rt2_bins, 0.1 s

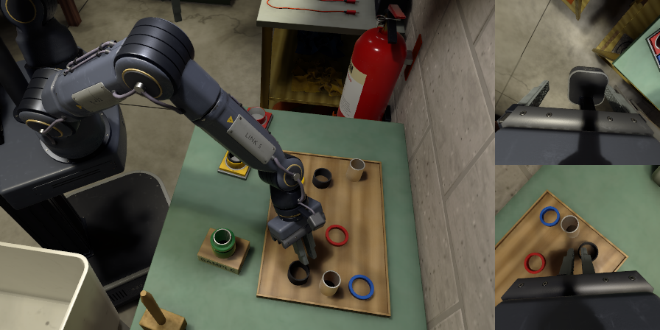R 431 -625 77, 9 -49 -87, -98 -19 0, 13. L 416 157 243, 0 0 -100, 0 -100 0, 110. Base. Camera 168 -881 870, 25 54 -80, 90 -43 -1

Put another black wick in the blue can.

0 128 127 126 128 128 128 224 128 128 128 128 128 128 0 128 128 128
